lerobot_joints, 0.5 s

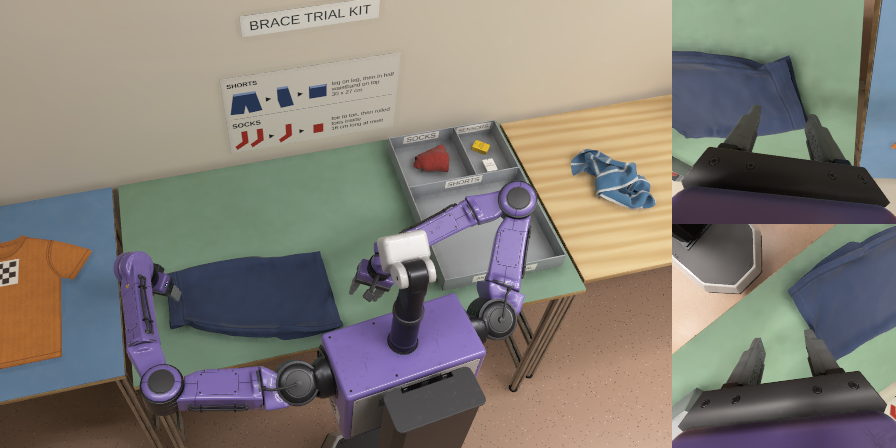R joints 126 36 70 137 82 70 -74, 327 -27 132, 15 22 -96, 48 84 26, 56. L joints 118 81 63 86 -44 -96 -3, 512 484 121, 17 -23 -96, 59 80 -8, 63. Torso joints 674. Base. Camera -582 402 1770, 56 -21 -80, -34 -94 1
{"right_j1.pos": 125.5, "right_j2.pos": 36.2, "right_j3.pos": 70.0, "right_j4.pos": 136.6, "right_j5.pos": 82.3, "right_j6.pos": 70.2, "right_j7.pos": -73.6, "right_grip.pos": 60, "left_j1.pos": 118.2, "left_j2.pos": 80.7, "left_j3.pos": 63.0, "left_j4.pos": 86.2, "left_j5.pos": -44.1, "left_j6.pos": -96.1, "left_j7.pos": -3.2, "left_grip.pos": 67, "t1.pos": 674.4, "forward.pos": 0.0, "left.pos": 0.0, "turn_left.pos": 0.0}

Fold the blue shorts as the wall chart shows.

{"right_j1.pos": 125.6, "right_j2.pos": 45.6, "right_j3.pos": 66.7, "right_j4.pos": 136.5, "right_j5.pos": 87.4, "right_j6.pos": 72.1, "right_j7.pos": -102.7, "right_grip.pos": 60, "left_j1.pos": 115.9, "left_j2.pos": 67.9, "left_j3.pos": 58.4, "left_j4.pos": 72.1, "left_j5.pos": -35.7, "left_j6.pos": -100.7, "left_j7.pos": 16.1, "left_grip.pos": 71, "t1.pos": 674.4, "forward.pos": 0.0, "left.pos": 0.0, "turn_left.pos": 0.0}
